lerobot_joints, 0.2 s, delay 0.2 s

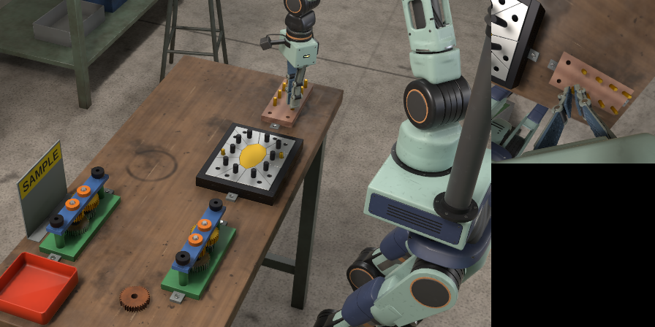R joints 35 23 18 119 -11 39 -63, 421 -142 51, 0 0 -100, 79 -61 0, 9. Torso joints 346. Base. Camera -248 1374 1126, 37 -70 -62, -87 -49 3
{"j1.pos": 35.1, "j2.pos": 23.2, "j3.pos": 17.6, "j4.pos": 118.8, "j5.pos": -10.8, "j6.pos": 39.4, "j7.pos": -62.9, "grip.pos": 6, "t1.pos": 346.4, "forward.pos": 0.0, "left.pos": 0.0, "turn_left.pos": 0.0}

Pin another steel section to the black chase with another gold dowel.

{"j1.pos": 35.8, "j2.pos": 20.7, "j3.pos": 18.4, "j4.pos": 118.0, "j5.pos": -9.4, "j6.pos": 42.5, "j7.pos": -64.0, "grip.pos": 0, "t1.pos": 346.4, "forward.pos": -0.2, "left.pos": 0.2, "turn_left.pos": 0.0}
